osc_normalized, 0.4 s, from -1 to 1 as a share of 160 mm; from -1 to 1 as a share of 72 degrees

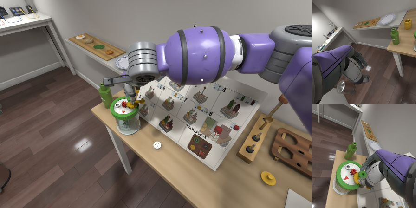R 482 -6 1071, 2 6 -100, 99 16 3, 19, tips 14 30 124, 24 64 125, 6 64 125, -10 43 55. L 391 332 1153, 0 0 -100, -100 -8 0, 28, tips 15 -25 124, 24 -68 125, 6 -68 125, -10 -41 66. Base. Head -12 46. Camera 104 -18 1418, 68 -14 -72, -21 -98 0

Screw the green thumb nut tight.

[0.004, 0.006, -0.001, 0.003, -0.005, -0.630, 0.91, 0.000, 0.000, 0.000, 0.000, 0.000, 0.000, 0.000, 0.000, 0.000, 0.000, 0.000, 0.000, 0.000, 0.000, 0.000, 0.000, 0.000, 0.000, 0.41, 0.000, 0.000, 0.000, 0.000, 0.000, 0.000, 0.000, 0.000, 0.000, 0.000, 0.000, 0.000, 0.000, 0.000, 0.000, 0.000, 0.000]
